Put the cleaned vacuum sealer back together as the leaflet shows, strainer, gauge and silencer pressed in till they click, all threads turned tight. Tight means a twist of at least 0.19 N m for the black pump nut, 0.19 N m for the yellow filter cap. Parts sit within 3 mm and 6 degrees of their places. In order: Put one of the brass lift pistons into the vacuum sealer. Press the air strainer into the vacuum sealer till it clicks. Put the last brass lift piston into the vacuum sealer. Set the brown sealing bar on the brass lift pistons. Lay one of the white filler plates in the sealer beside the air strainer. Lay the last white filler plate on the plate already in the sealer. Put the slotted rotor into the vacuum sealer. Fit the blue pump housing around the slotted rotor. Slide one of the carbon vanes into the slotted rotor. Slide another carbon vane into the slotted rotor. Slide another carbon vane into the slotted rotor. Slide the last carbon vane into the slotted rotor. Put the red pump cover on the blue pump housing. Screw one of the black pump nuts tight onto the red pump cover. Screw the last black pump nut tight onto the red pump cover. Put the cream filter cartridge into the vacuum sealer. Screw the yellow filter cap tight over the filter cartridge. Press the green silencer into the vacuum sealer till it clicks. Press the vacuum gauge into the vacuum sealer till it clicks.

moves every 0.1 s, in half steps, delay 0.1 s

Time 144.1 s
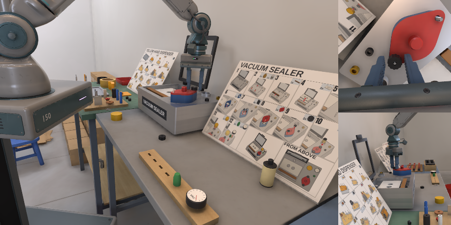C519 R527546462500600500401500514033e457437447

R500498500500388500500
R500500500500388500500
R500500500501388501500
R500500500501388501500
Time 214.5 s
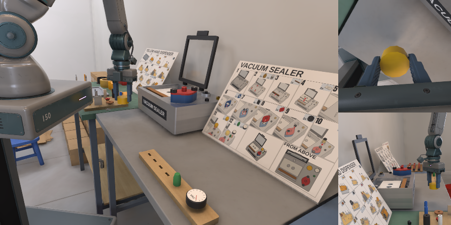C519 R458561475501600500596499473047e442423441

R619450506500466500500
R623460505500464500500
R627470506500462500500
R627476506500462500500
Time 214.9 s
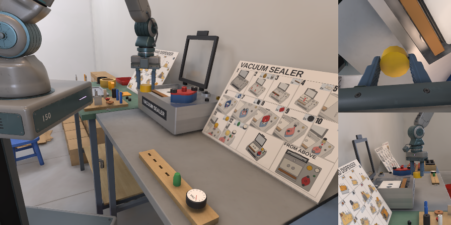C519 R483549476500600499600500497047e450425428

R629484505501462499500
R630490506501462499500
R630496506501462499500
R627502506500464500500
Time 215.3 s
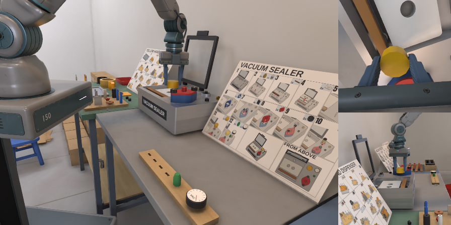C519 R510545477500600500597500525047e463436424

R616508506500468500500
R602514505500470497500
R576518504500476497500
R552518504500484497500
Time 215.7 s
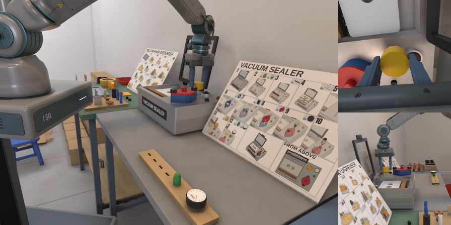C519 R535546477499600500588501547047e475452425

R528512504
hold
hold
hold
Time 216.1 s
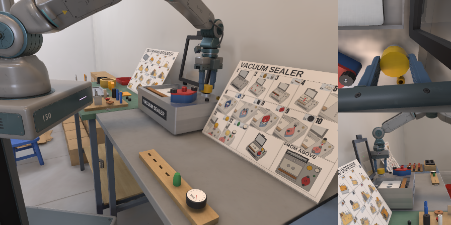C519 R542549478500600499584500553047e479458427

R500502500
R500506500
R500508500501498499500
R500510500
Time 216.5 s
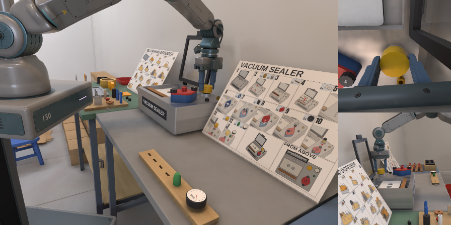C519 R542549478501600499585500553047e479458427

R500510500500500500500
R500510500
R500508500
hold
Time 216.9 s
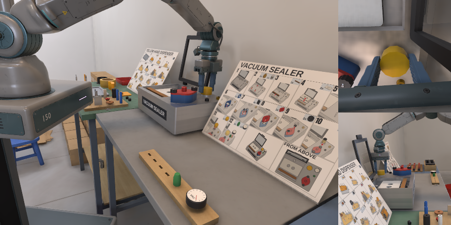C519 R542552478501600500584499554047e479459427

hold
R500502500500522500500
R500502500500548500500
R500502500500572500500
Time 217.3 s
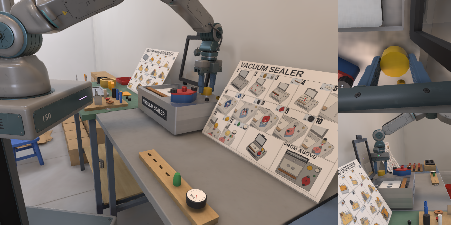C519 R542552478501600500587499549047e479459427

R500502500500588500500
R500502500499594501500e495496518
R500502500499594501500
R501502499499594501500
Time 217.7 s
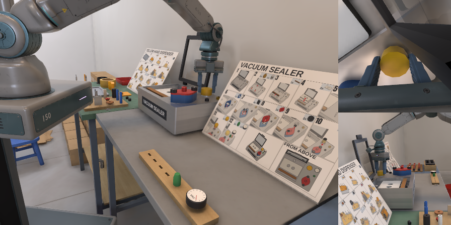C519 R542552478501600499600499492047e478458431

R501502499499594501500
R501502499499588501500
R501502499499578501500
R500502500499558501500
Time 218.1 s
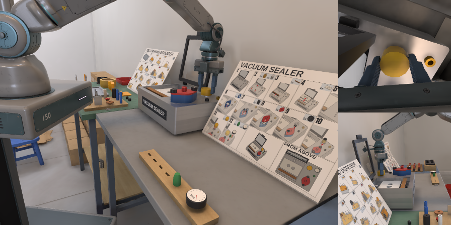C519 R542552478500600499573499432047e476456435

R500502500499536501510
R500502500500518500500
hold
hold
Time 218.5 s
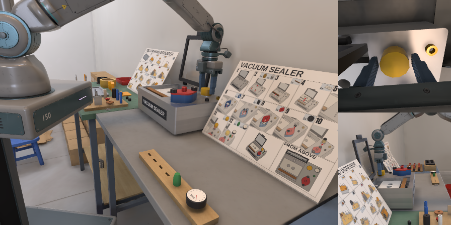C519 R543552478500600499549499413057e475456437

R500498500499494501500
R499500499500470500500
R499498499501440501500
R499498499501410501500
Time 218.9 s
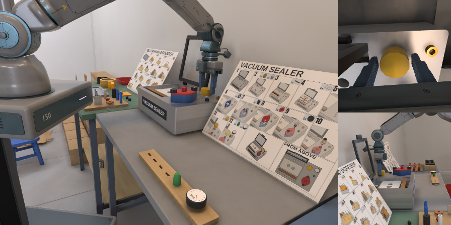C519 R543553478500600499556499417057e475456437

R500500497500392500500
R500502500501382499500
R500500500503382500500
R500500500500390500500
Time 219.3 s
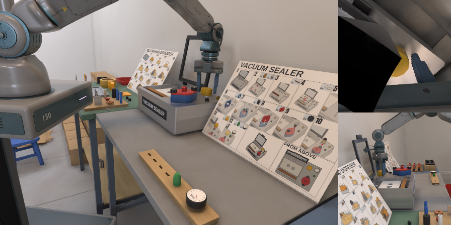C519 R542552478500600499597500477057e477457432

R500498500500402500500
R499500501500426500500
R501500499501454499460e508510482
R500500500500478500460
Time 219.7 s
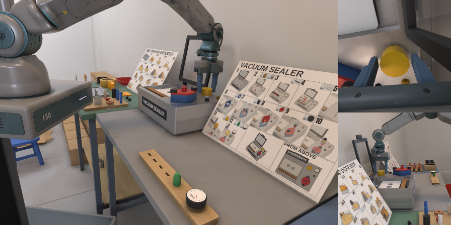C519 R542552478500600499589500545057e479459428

R500498500500492500460
R500498500500498500490
R500500500500506500490
R500500500500530500490
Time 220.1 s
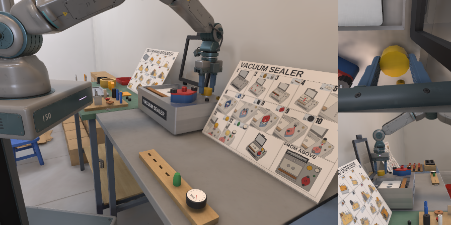C519 R543552478501600500584500554047e480460426

R500500500500560500500
R500500500500590500500
R500500500499610501500
R500500500499618501500
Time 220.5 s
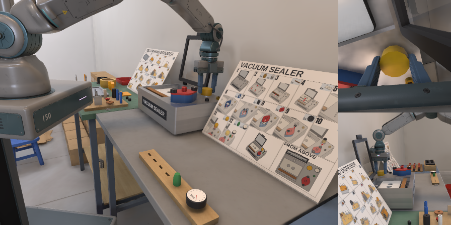C519 R542552478501600500599499517047e479459429

R500500500499618501500
R500500500499610501500
R500500500499598501500
R500500500499574501500
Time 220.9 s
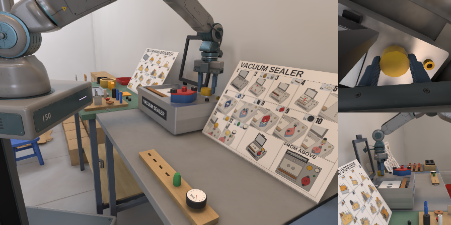C519 R542552478500600499579500438047e476456434

R500500500499548501510
R500498500500522500500
R500500500500502500500
R499500499500472500500
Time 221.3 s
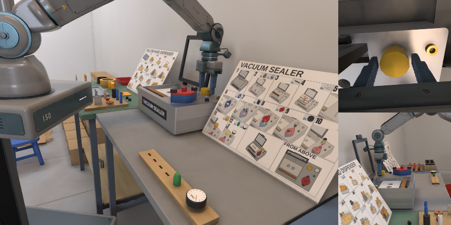C519 R542552478500600500549500413057e475455437

R499500499500440500500
R499500499501410501500
R501500499500390500500
R501500499500382500500
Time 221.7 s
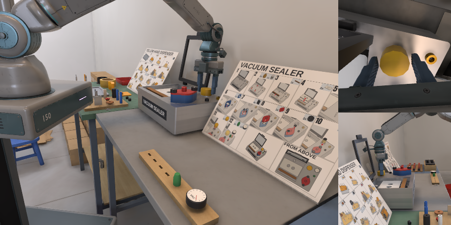C519 R542552478500600500579500438057e476456434

R500500500500382500500
R500500500500390500500
R500500500500402500500e513514472
R499500501500428500500
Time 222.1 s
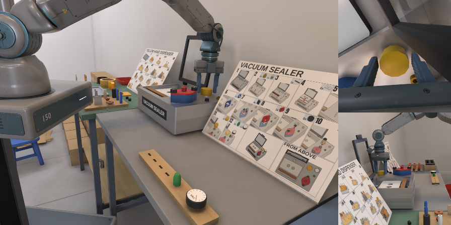C519 R543552478500600499598500517057e478459429

R501500499501454499460
R500500500500476500460
R500500500500492500460
R500500500500500500490
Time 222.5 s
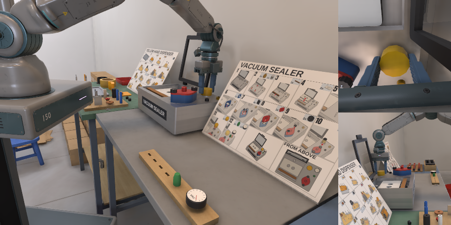C519 R543552478501600499584500554047e480460426

R500500500500506500490
R500500500500530500490
R500500500500560500500
R500500500500590500500
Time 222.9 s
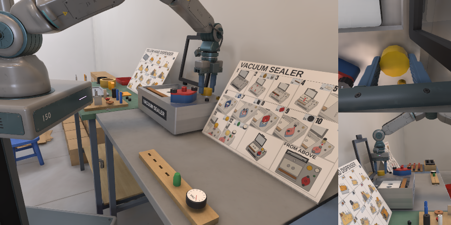C519 R543552478501600499589500547047e480460427

R500500500500608500500
R500500500500618500500
R500500500500618500500
R500500500499610501500
